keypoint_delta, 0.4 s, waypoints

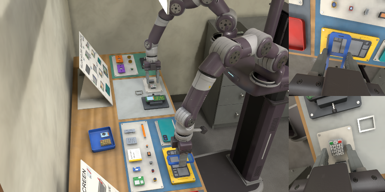R 56 1029 1499, 5 95 -29, -99 2 -12, 47. L 157 971 856, 0 100 0, -16 0 99, 46. Base. Camera 1070, 0 61 80, 100 -1 0

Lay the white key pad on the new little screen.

R502517496493500501503499502 L500500500501500491498500510 B500500500
